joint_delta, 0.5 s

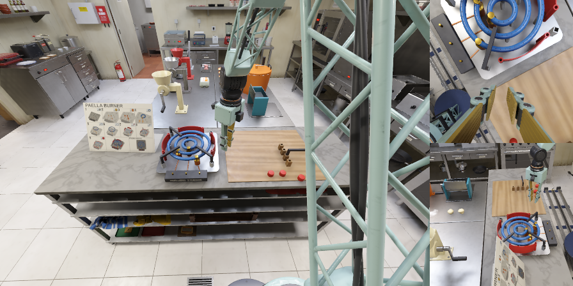R joints -11 28 117 2 34 -44, 671 132 171, 1 2 -100, 80 -59 -1, 28. Torso joints 169. Camera 64 207 726, 74 -2 -67, -3 -100 0

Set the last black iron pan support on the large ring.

R606502505489492285500
